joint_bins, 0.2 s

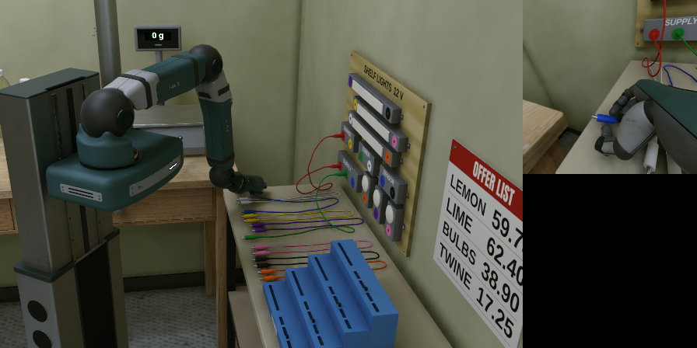R joints -81 75 99 -49 58, 122 602 0, -43 56 -71, 79 61 0, 10, tips 17 29 107, 17 66 108, 6 44 77. Torso joints 810. Base. Camera 879 -1002 854, -37 83 -41, 91 41 2

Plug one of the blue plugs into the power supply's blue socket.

128 128 128 128 128 27 128 128 128 128 128 128 128 128 128 128 128 128 128
